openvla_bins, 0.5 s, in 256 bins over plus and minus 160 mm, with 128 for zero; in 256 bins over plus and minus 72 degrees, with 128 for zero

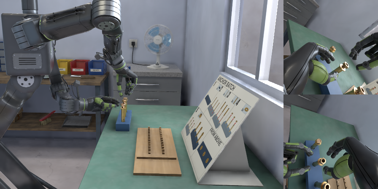R -80 -7 1299, -3 98 21, 58 -15 80, 30, tips 15 24 125, 23 69 125, 6 69 125, -10 40 66, -21 39 60. L -126 47 1330, 96 20 -17, -21 22 -95, 30, tips 15 -24 124, 24 -69 125, 7 -70 125, -10 -40 66, -22 -39 59. Base. Camera 441, 2 -97 -23

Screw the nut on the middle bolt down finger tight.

126 136 134 128 153 134 80 128 128 128 128 128 128 128 128 128 128 128 128 128 128 128 151 137 124 128 128 128 80 128 128 128 128 128 128 128 128 128 128 128 128 128 128 128 128 128 128
